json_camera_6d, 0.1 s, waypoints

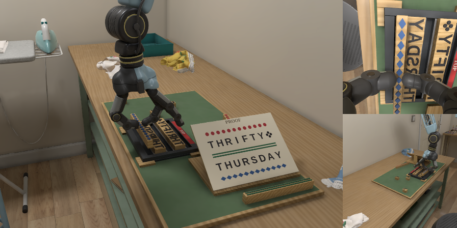R -83 32 926, 8 89 44, 93 -23 28, 7, tips 0 -17 158, 30 108 170, 0 13 160, -30 103 172. Camera 484, 1 -91 -41
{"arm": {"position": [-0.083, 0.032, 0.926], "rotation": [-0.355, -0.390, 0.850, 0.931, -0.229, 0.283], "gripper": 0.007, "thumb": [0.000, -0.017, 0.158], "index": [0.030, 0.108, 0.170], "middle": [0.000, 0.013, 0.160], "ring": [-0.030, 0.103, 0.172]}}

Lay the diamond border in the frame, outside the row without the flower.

{"arm": {"position": [-0.084, 0.041, 0.931], "rotation": [-0.356, -0.386, 0.851, 0.931, -0.232, 0.284], "gripper": 0.000, "thumb": [0.000, -0.014, 0.157], "index": [0.030, 0.113, 0.167], "middle": [0.000, 0.010, 0.159], "ring": [-0.030, 0.102, 0.172]}}
